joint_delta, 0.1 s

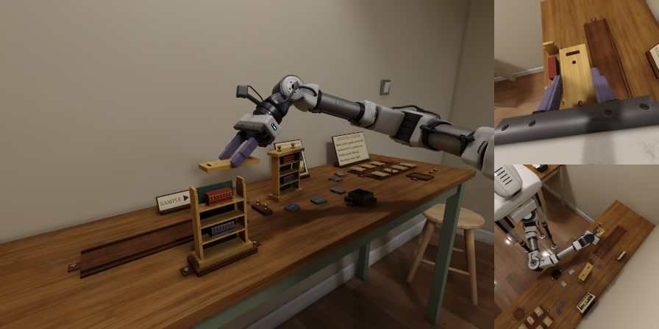R joints 39 92 -72 107 -65 60 -22, 696 280 1019, 1 77 -64, 100 -1 0, 47. Torso joints 552. Base. Camera 222 537 1142, 82 -52 -25, -54 -84 -4

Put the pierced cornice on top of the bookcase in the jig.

R498499498501497496502490 B500500500
